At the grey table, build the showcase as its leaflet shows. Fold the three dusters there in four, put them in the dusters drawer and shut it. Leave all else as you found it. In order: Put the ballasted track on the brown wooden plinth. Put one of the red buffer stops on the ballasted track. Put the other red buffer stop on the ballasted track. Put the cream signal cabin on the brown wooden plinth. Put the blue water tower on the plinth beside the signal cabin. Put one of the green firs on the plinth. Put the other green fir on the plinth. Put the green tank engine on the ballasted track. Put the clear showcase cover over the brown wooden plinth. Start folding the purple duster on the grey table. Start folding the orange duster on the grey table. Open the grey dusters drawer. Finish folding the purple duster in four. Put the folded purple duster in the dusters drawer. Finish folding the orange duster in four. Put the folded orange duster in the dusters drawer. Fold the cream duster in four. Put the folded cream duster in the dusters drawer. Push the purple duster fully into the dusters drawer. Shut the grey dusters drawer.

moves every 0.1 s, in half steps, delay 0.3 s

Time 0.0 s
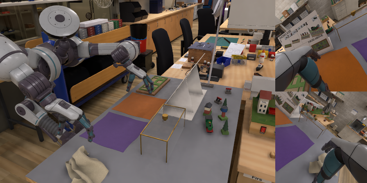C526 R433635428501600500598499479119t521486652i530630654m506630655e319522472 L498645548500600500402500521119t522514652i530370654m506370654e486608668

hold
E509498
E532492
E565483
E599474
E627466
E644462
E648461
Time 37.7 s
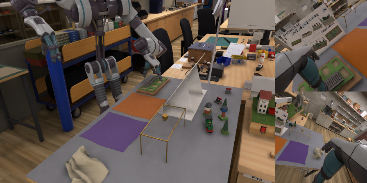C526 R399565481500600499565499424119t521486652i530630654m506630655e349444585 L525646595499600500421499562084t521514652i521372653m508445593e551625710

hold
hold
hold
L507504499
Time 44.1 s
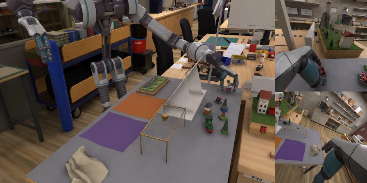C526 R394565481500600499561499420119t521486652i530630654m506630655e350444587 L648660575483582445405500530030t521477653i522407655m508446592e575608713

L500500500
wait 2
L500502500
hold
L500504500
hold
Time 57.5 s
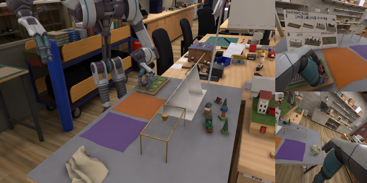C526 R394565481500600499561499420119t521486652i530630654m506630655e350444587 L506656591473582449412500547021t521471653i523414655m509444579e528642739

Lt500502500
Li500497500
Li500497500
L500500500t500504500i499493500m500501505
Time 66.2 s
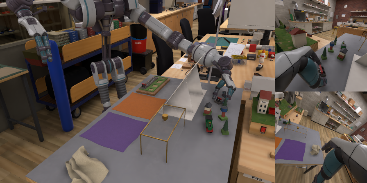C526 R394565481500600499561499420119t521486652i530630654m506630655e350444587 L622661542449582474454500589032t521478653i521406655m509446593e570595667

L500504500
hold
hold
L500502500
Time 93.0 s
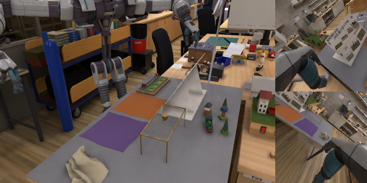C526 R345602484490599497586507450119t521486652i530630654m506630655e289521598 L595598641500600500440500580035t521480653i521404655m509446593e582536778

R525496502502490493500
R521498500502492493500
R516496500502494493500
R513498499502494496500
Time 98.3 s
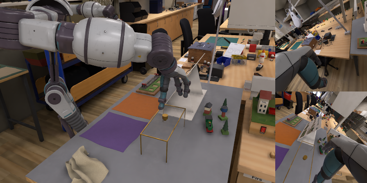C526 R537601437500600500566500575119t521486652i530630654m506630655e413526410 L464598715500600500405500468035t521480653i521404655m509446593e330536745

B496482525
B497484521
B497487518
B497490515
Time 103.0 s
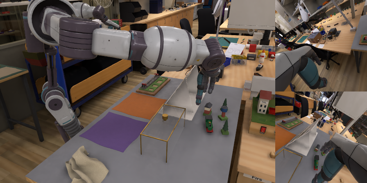C526 R574612463492600505553500585103t522497653i534619655m509621654e461536414 L447598712500600500410500455035t521480653i521404655m509446593e310536724

R547542564502500504500t500504500i500496500m500495500
R541542565t500504500i500496500m500495500
R535544569500498502500t500504500i500496500m500495500e549524546
R531544569t500504500i500496500m500495500
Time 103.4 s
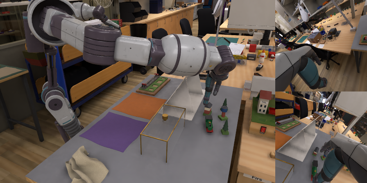C526 R586621477487599508552500585091t522502653i533613655m509614654e474544423 L447598712500600500410500455035t521480653i521404655m509446593e310536724

R531544571502500500500t500504500i500496500m500496500
R529546568502500500500t499504500i500496500m500495500
R527548568t499500500i500501500m501500500
R521548566500500500500t500507500i500497500m500496500
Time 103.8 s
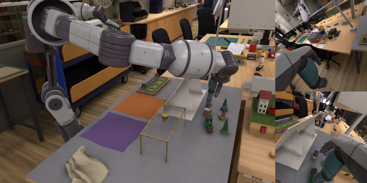C526 R592630491486599509552500585081t522507653i533608655m509608654e484550433 L447598712500600500410500455035t521480653i521404655m509446593e310536724

R513550559t500501500i500499500m500498500
R506544551t500504500i500496500m500496500
R503536536t500501500i500499500m500499500
R500522522t500508500i500497500m500496500e509504513
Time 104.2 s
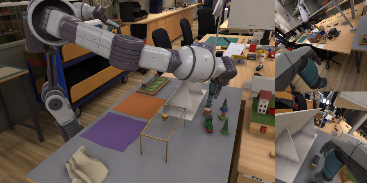C526 R596639503485598509552500586074t521511653i533606655m509605654e491556442 L447598712500600500410500455035t521480653i521404655m509446593e310536724

Rt500501500m500499500
Rt500504500i500497500m500497500
Rt500497500i500499500m500501500
R500502500t500499500
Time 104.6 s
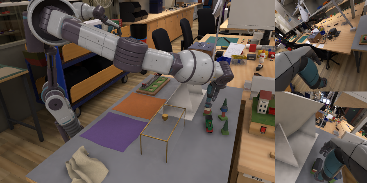C526 R596644509485599509552500586067t521515654i533604655m509602655e493558445 L447598712500600500410500455035t521480653i521404655m509446593e310536724

R500504500t500498500m500501500
R500510500
R500518500
R498524500
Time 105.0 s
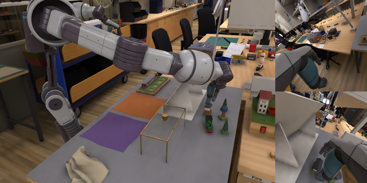C526 R596645509485599509552500585068t521514653i533603655m509603654e493558445 L447598712500600500410500455035t521480653i521404655m509446593e310536724

R498530502t500502500i500499500m500499500
R498532502t500506500i500498500m500497500
R500532502t500501500i500500499m500499500
R498532500i500499500
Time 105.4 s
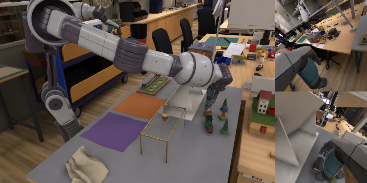C526 R596649508485599509552500585068t521514653i533602655m509603654e493560447 L447598712500600500410500455035t521480653i521404655m509446593e310536724

R498528500
R500520500502502500500
R500512500
R498506500500500500500
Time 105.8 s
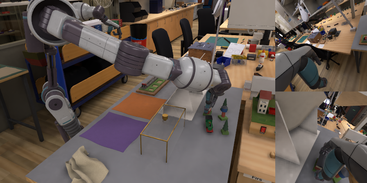C526 R596656509485598509552500586065t521515653i533601655m509602655e494563448 L447598712500600500410500455035t521480653i521404655m509446593e310536724

hold
hold
hold
Rt500503500i500496500m500496500
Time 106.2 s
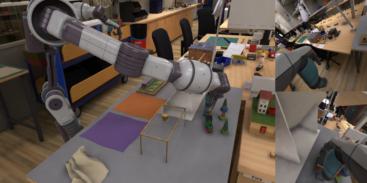C526 R596657509485598509552500585066t521515653i533601655m509602655e494564449 L447598712500600500410500455035t521480653i521404655m509446593e310536724

Rt500504500i500495500m500495500
Rt500504500i500495500m500495500
Rt500500499i500499500m500499500
Rt500504500i500498500m500498500
Rt500501500
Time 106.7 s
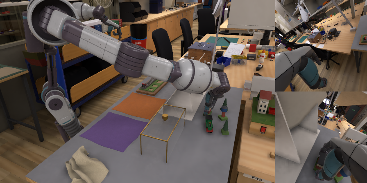C526 R596657509485598509552500585058t521518654i533596655m509597655e494564449 L447598712500600500410500455035t521480653i521404655m509446593e310536724

Rt500504500i500495500m500495500
Rt500506500i500493500m500492500
Rt500509500i500490500m500490500
Rt500511500i500494500m500495500
Rt500499500i500495500m500495500
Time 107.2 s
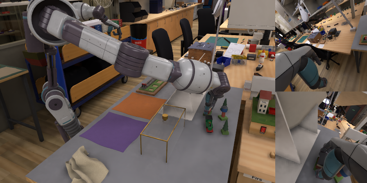C526 R596657509485598509552500585049t521522653i533591655m509592655e494564449 L447598712500600500410500455035t521480653i521404655m509446593e310536724

Rt500502499i500498499m500499499
Rt500505499i500496499m500497499
Rt501510499
Rt501509499m500497499
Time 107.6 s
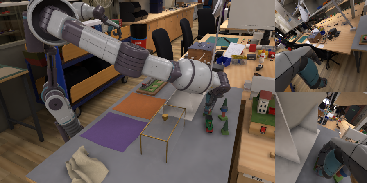C526 R596657509485598509552500585041t521525654i533586655m509587655e494564449 L447598712500600500410500455035t521480653i521404655m509446593e310536724

Rt501509499i500495499m500495499
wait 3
R504484498
R506466494502500502500
R509444487502500504500e503474492
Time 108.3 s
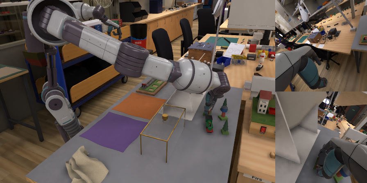C526 R596657509485598509552500585040t522526653i534586655m509587655e494564449 L447598712500600500410500455035t521480653i521404655m509446593e310536724

R506434478502500506500e501468488
R503424466e492464477
R497424456502500502500e482466469
R488430443e475466460
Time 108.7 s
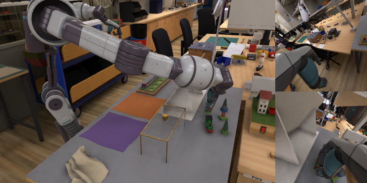C526 R597648506483598510552500585040t522526653i534586655m509587655e494560447 L447598712500600500410500455035t521480653i521404655m509446593e310536724

R481438438
R471446434500500500500
R465454431
R455462428498500500500
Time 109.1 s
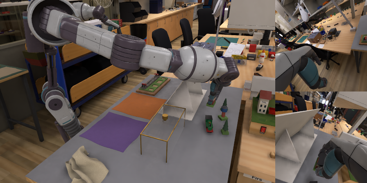C526 R594631494483598511552500585040t522526653i534586655m509587655e489553439 L447598712500600500410500455035t521480653i521404655m509446593e310536724

R453464428
R451466428500500498500
R452468426500500498500
R451466428
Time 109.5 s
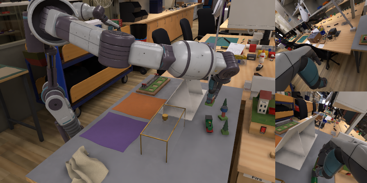C526 R586624481483598510552500585040t522526653i534586655m509587655e479547428 L447598712500600500410500455035t521480653i521404655m509446593e310536724

R451466434500500500500
R444472448
R438478467498500500500
R428486496
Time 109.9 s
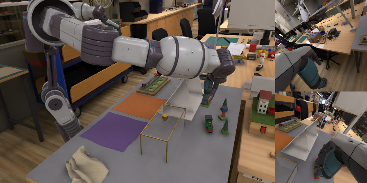C526 R575617465485598510553499585040t522526653i534586655m509587655e467540418 L447598712500600500410500455035t521480653i521404655m509446593e310536724

R420492520
R415496534
R415496538e442472473
R415498538e442476475
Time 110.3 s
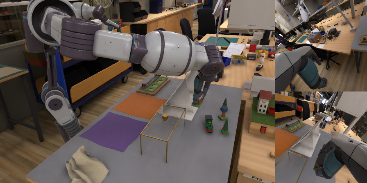C526 R562614465486599509553500585040t522526653i534586655m509587655e454533410 L447598712500600500410500455035t521480653i521404655m509446593e310536724

R415498538
R415494538
R415500540502500502500t502509498i499495499
R420498544
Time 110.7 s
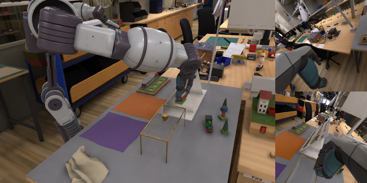C526 R543613473486599508553500585040t522526653i534586655m509587655e442527405 L447598712500600500410500455035t521480653i521404655m509446593e310536724

R430500549
R443506562
R456510573502498500500
R468514582
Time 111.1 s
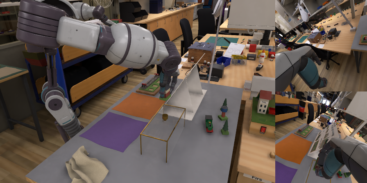C526 R527614483486599509553500585040t523526653i534586655m509586655e433521402 L447598712500600500410500455035t521480653i521404655m509446593e310536724

R475514586
R477514590500498502500
R475514588
R475514588500498500500
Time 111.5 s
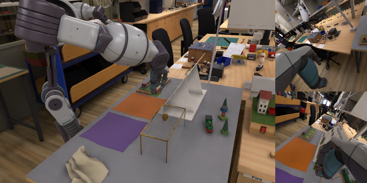C526 R520617500485599509552500585040t523526653i534586655m509586655e436521403 L447598712500600500410500455035t521480653i521404655m509446593e310536724

R475514588502498498500
R475516590
R475516588502498500500
R477514589500498500500
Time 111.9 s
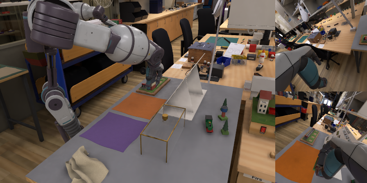C526 R516619516485598508551500586040t523526653i534586655m509586655e445526406 L447598712500600500410500455035t521480653i521404655m509446593e310536724

R481516589500498500500
R493516590t500509499
R507516587
R519518586
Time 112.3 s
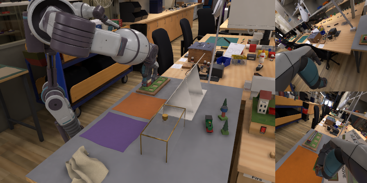C526 R511623536484598508550500587040t523526653i534586655m509586655e456534411 L447598712500600500410500455035t521480653i521404655m509446593e310536724

R525520586500498498500e572554556
R527518588
R529518587
R525520586
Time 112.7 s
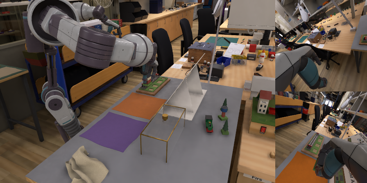C526 R514627552484598508549500587040t522526653i534586655m509586655e470547421 L447598712500600500410500455035t521480653i521404655m509446593e310536724

R526518580
R518510554
hold
hold
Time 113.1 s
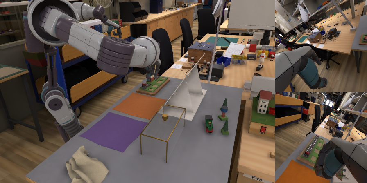C526 R520631571484598508549500587040t522526653i534586655m509586655e484557434 L447598712499600500410500455035t521480653i521404655m509446593e310536724

hold
R498500498
hold
R506506521
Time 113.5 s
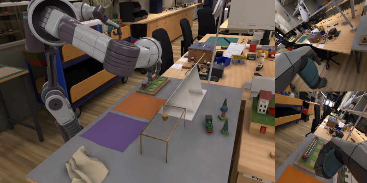C526 R520631572485599509549500587040t522526653i534586655m509586655e485558436 L447598711500600500410500455035t521480653i521404655m509446593e310536724

R518512552
R526518578500498500500
R529518589
R529518591e548534580
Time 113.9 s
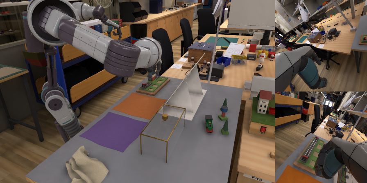C526 R523632578485598509549500587040t522526653i534586655m509586655e488561440 L447598711500600500410500455035t521480653i521404655m509446593e310536724

R529518589e544530582
R528522584e538530581
R528528580
R527536572
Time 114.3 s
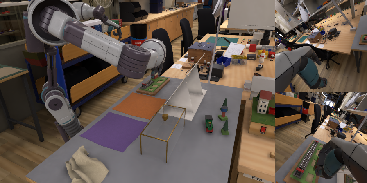C526 R529636597484598508548500588040t522526653i534586655m509586655e498568456 L447598712499600500410500455035t521480653i521404655m509446593e310536724

R527544564t499509498
R524542554500498498500
R519536540
R512522523
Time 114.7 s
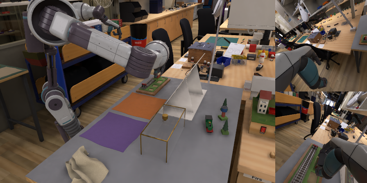C526 R534643610484598508548500588040t522526653i534586655m509586655e503575472 L447598712500600500410500455035t521480653i521404655m509446593e310536724

R505510508
hold
hold
hold
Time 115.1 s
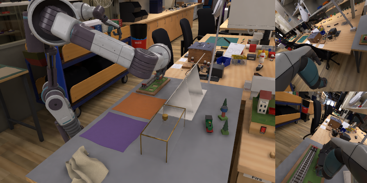C526 R536648616485599508547500588039t521526653i534586655m509586655e504578479 L447598712500600500410500455035t521480653i521404655m509446593e310536724

R500504500
R500506502
R500508500500502500500
R502506500
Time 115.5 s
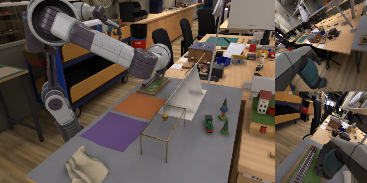C526 R536648616485599508547500588039t521526653i534586655m509586655e504578479 L447598712500600500410500455035t521480653i521404655m509446593e310536724

R502506500
R500506500
Rt501509499m500495498
hold
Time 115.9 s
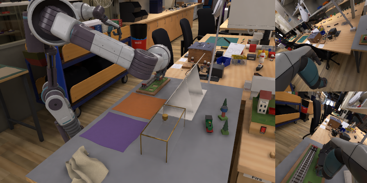C526 R537650616485599508548500588039t521526653i534586655m509586655e504579479 L447598712500600500410500455035t521480653i521404655m509446593e310536724

hold
R500502500
hold
R500502500
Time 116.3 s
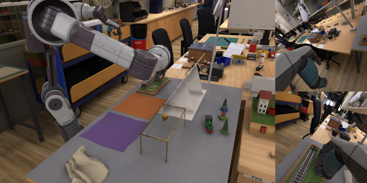C526 R537650616485599508548500588039t521525653i534585655m509586654e504579479 L447598712500600500410500455035t521480653i521404655m509446593e310536724

R500502500
R500504500
R500504500
R500504500
R500500500
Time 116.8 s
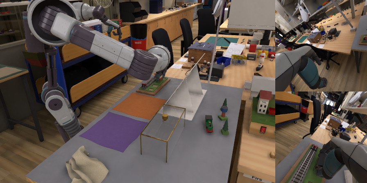C526 R537651616485599508548500588039t521525653i534585655m509586654e504580479 L447598712500600500410500455035t521480653i521404655m509446593e310536724

hold
hold
hold
hold
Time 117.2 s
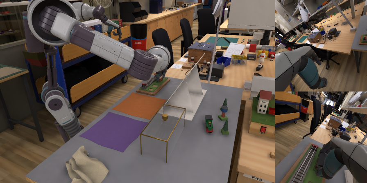C526 R537651616485599508548500588039t522525653i534585655m509586654e504580479 L447598712500600500410500455035t521480653i521404655m509446593e310536724

hold
hold
R500500502
hold
R500498502
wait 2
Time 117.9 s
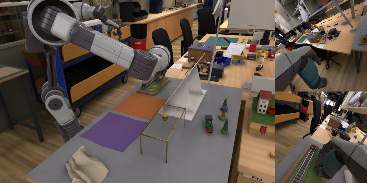C526 R537651616485599508548500588039t522525653i534585655m509586654e504580479 L447598712500600500410500455035t521480653i521404655m509446593e310536724

R500500500
hold
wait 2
R500502500t502510498i499496499m500496499
hold
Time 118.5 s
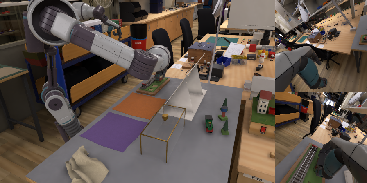C526 R537651616485599508548500588039t522525653i534585655m509586654e504580479 L447598712500600500410500455035t521480653i521404655m509446593e310536724

R500504500
hold
hold
R500502500
hold
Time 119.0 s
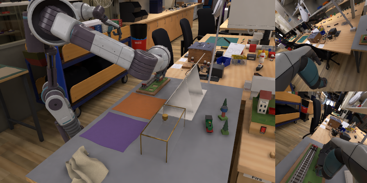C526 R537651616485599508548500588039t522526653i533586655m509586654e504580479 L447598712500600500410500455035t521480653i521404655m509446593e310536724

R498504500
hold
R500500500
hold
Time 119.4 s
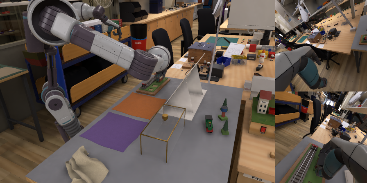C526 R537652616485599508548500588039t522526653i533586654m509586654e504580479 L447598712500600500410500455035t521480653i521404655m509446593e310536724

hold
hold
hold
hold
Rt500509499
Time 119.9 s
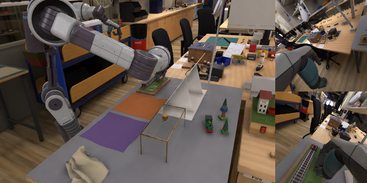C526 R537652616485599508548500588039t522526653i533586654m509586654e504580479 L447598712500600500410500455035t521480653i521404655m509446593e310536724

Rt500504500i500498500m500498500
Rt501500500i500501500m500500501
Rt500499500m500501500
Ri500501500
Ri500501500m500501499
Rt500499500i500502500m500502500
Rt500496500i500504500m500504500
hold
